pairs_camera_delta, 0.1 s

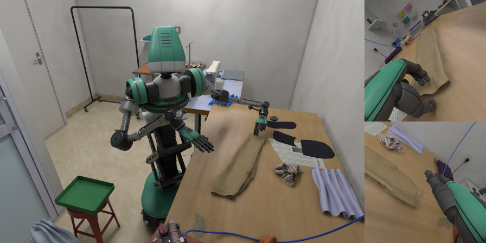R 67 143 1186, 15 89 44, 87 10 -49, 30, tips 56 104 74, 27 144 97, 4 154 102, -18 145 98, -40 123 85. L 538 86 1627, -15 97 19, 39 -12 91, 37, tips 15 -20 124, 23 -73 125, 6 -73 125, -10 -40 66, -21 -39 60. Base. Camera 1731, -1 -86 -51

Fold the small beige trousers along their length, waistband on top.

R: grip=-1 thumb thumb_x=+0 thumb_y=-1 thumb_z=+0 index index_x=+0 index_y=+0 index_z=+0 middle middle_x=+0 middle_y=+0 middle_z=+0 ring ring_x=+0 ring_y=+0 ring_z=+0 | L: position x=-1 y=+1 z=-1 grip=+1 thumb thumb_x=+0 thumb_y=+0 thumb_z=+0 index index_x=+0 index_y=-1 index_z=+1 middle middle_x=+0 middle_y=-1 middle_z=+0 ring ring_x=+0 ring_y=+0 ring_z=+0 little little_x=+0 little_y=+0 little_z=+0 | base forward=+0 left=+0 turn_left=+0.0
